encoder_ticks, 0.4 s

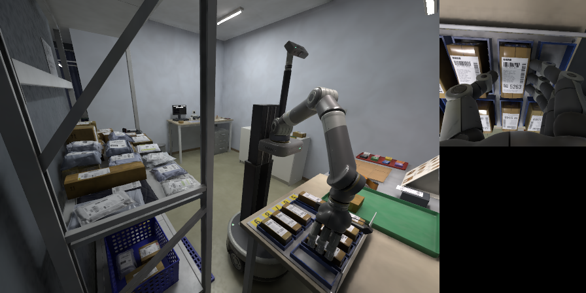R joints 29 55 -12 82 1 52 28, 566 -386 896, 0 0 -100, 2 -100 0, 61, tips 0 -43 175, 30 41 178, 0 41 178, -30 41 178. Torso joints 847. Base. Camera 698 -1014 1434, -76 57 -31, 59 81 3
2381,2668,1908,2984,2055,2643,2368,61,0,-43,175,30,41,178,0,41,178,-30,41,178,847,0,0,2048

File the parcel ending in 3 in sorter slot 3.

2321,2552,1922,3109,2029,2626,2336,63,0,-44,175,30,41,178,0,41,178,-30,42,178,847,0,0,2048
